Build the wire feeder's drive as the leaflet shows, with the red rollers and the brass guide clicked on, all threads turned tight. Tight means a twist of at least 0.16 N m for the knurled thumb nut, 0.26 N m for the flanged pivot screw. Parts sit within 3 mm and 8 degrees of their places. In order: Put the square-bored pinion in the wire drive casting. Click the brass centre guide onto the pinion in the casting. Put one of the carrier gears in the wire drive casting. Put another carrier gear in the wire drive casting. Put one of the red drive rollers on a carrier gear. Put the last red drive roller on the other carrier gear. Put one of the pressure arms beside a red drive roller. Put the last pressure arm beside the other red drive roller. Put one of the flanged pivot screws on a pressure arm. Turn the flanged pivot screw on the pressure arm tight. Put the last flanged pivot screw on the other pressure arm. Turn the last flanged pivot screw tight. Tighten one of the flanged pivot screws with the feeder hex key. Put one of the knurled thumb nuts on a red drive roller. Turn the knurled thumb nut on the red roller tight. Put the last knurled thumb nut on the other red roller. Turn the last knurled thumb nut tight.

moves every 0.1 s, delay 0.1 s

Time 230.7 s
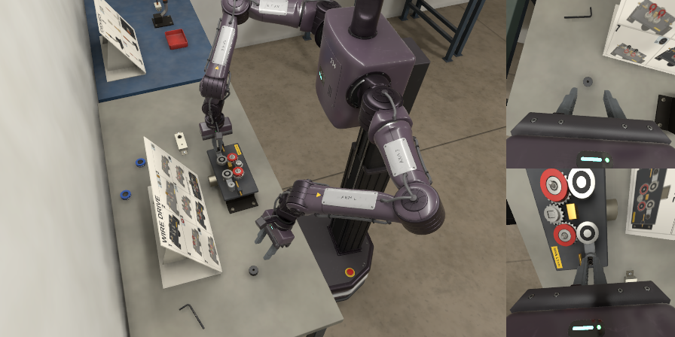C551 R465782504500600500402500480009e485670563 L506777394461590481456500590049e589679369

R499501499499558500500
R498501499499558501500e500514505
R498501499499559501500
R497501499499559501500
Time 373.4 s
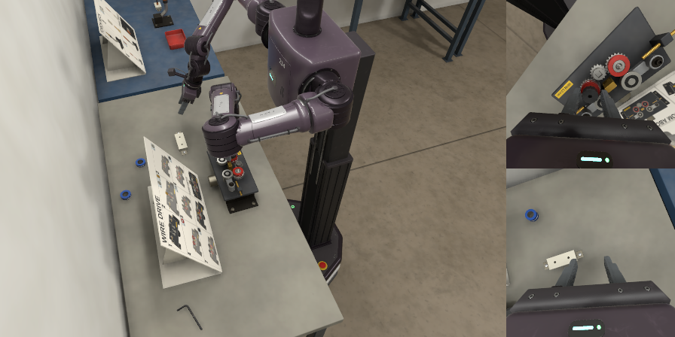C551 R424777555456590496491500600051e482680621 L479781494500600500458500409038e481684426

hold
hold
hold
hold
hold
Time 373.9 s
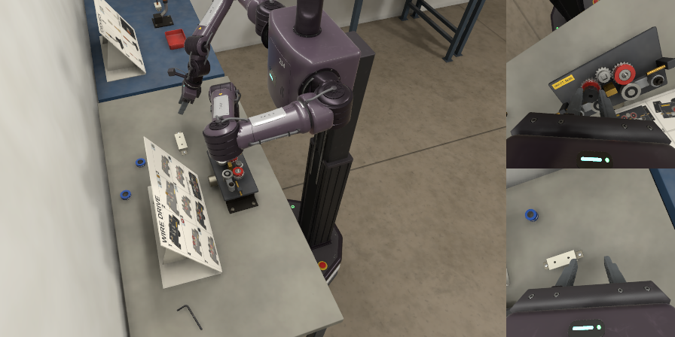C551 R424777555456590496491500600051e482680621 L479781495500600500476500403028e481686425

L502500499500524500500e498491502
L502500499500549501500
L502500499500557501500
L502500499500558501500e497481506
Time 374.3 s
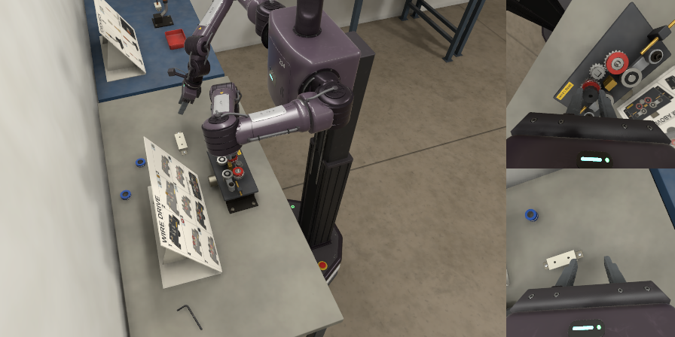C551 R424777555456590496491500600051e482680621 L479781495500600501434500425028e481683426

L502500499500558501500
L501500499500557501500
L501500499500557501500e498480511
L501500499500558501500
